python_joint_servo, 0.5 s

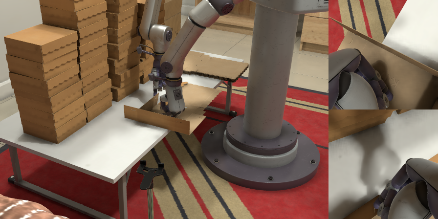R joints 10 104 59 125 -23 -27, 474 -83 51, 23 57 -79, -30 -73 -61, 0, tips 23 48 88, 22 50 136, 5 36 99, -11 31 89. L joints 5 116 39 134 -30 -36, 482 28 11, 19 -55 -81, 23 -78 59, 0, tips 23 -48 88, 22 -48 135, 5 -36 99, -11 -31 88. Camera 974 1429 822, -29 -83 -47, -94 33 1
right.servo_j([0.180, 1.807, 1.025, 2.190, -0.409, -0.463])
right.gripper.move(0.000)
right.move_thumb(0.023, 0.048, 0.088)
right.move_index(0.022, 0.050, 0.136)
right.move_middle(0.005, 0.036, 0.099)
right.move_ring(-0.011, 0.031, 0.089)
left.servo_j([0.091, 2.022, 0.684, 2.338, -0.528, -0.637])
left.gripper.move(0.000)
left.move_thumb(0.023, -0.048, 0.088)
left.move_index(0.022, -0.048, 0.135)
left.move_middle(0.005, -0.036, 0.099)
left.move_ring(-0.011, -0.031, 0.088)

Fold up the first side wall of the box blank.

right.servo_j([0.104, 1.719, 1.196, 2.065, -0.416, -0.015])
right.move_thumb(0.023, 0.049, 0.089)
right.move_index(0.022, 0.051, 0.136)
left.servo_j([0.126, 1.892, 0.934, 2.185, -0.434, -0.539])
left.move_thumb(0.023, -0.049, 0.089)
left.move_index(0.023, -0.063, 0.140)
left.move_ring(-0.011, -0.030, 0.088)
